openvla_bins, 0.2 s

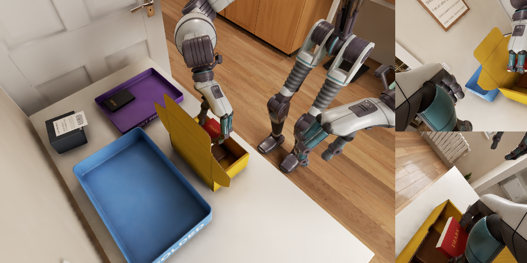R 44 -5 862, -21 74 64, 62 60 -50, 67, tips 21 12 153, 30 101 155, 6 98 154. L 273 52 609, -23 73 64, 95 1 32, 50, tips 22 -23 153, 30 -93 154, 6 -93 154. Base. Camera 834, -4 -59 -81

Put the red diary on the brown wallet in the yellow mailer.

131 135 128 128 128 128 112 128 128 128 128 128 128 128 128 128 128 128 128 128 128 128 109 128 128 128 128 128 128 128 128 128 128 128 128
